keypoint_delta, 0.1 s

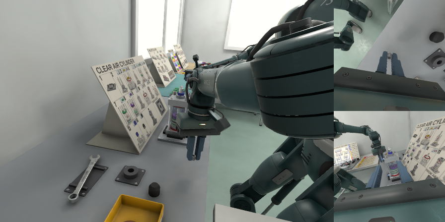R 127 176 856, -32 1 -95, -95 0 32, 40. L 97 307 456, -1 100 -1, -98 -1 -21, 12. Base. Camera 1143, 3 37 93, 100 -7 0

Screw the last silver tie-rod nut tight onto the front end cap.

R500500500 L498456520513500494483500505 B500500500
